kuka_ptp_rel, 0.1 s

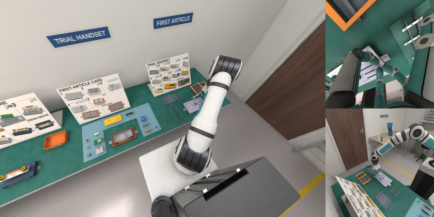R joints 50 52 82 0 50 129, 453 -464 36, -4 4 -100, -100 -3 4, 13, tips 0 -15 134, 113 -36 129, 8 12 133, -8 11 133, -113 -37 129. Torso joints 681. Base. Camera 8 155 816, 52 -24 -82, -41 -91 0

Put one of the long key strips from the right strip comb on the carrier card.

PTP_REL {A1 1.37, A2 2.56, A3 -4.97, A4 0.67, A5 2.36, A6 -2.18}
GRIP(12.2)
